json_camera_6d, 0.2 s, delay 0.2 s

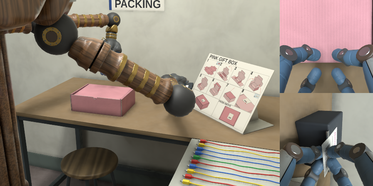R 215 -24 1783, 32 7 95, 75 -63 -20, 12, tips 0 -16 178, 16 0 178, 0 15 178, -16 0 177. L -172 -110 1768, -10 100 0, -88 -9 -46, 35, tips 0 28 179, 28 0 179, 0 -27 179, -28 0 179. Base. Camera 626, -1 -95 -32
{"right": {"position": [0.215, -0.024, 1.783], "rotation": [-0.580, -0.774, 0.255, 0.750, -0.629, -0.204], "gripper": 0.012, "thumb": [0.000, -0.016, 0.178], "index": [0.016, 0.000, 0.178], "middle": [0.000, 0.015, 0.178], "ring": [-0.016, 0.000, 0.177]}, "left": {"position": [-0.172, -0.110, 1.768], "rotation": [0.457, 0.040, -0.889, -0.884, -0.087, -0.459], "gripper": 0.035, "thumb": [0.000, 0.028, 0.179], "index": [0.028, 0.000, 0.179], "middle": [0.000, -0.027, 0.179], "ring": [-0.028, 0.000, 0.179]}, "base": [0.000, 0.000, 0.000]}

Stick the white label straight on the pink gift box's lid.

{"right": {"position": [0.215, -0.024, 1.783], "rotation": [-0.580, -0.774, 0.255, 0.750, -0.629, -0.204], "gripper": 0.000, "thumb": [0.000, -0.008, 0.174], "index": [0.005, 0.000, 0.172], "middle": [0.000, 0.003, 0.171], "ring": [-0.004, 0.000, 0.171]}, "left": {"position": [-0.172, -0.110, 1.769], "rotation": [0.457, 0.039, -0.889, -0.884, -0.087, -0.459], "gripper": 0.036, "thumb": [0.000, 0.028, 0.179], "index": [0.028, 0.000, 0.179], "middle": [0.000, -0.027, 0.179], "ring": [-0.027, 0.000, 0.179]}, "base": [0.000, 0.000, 0.000]}
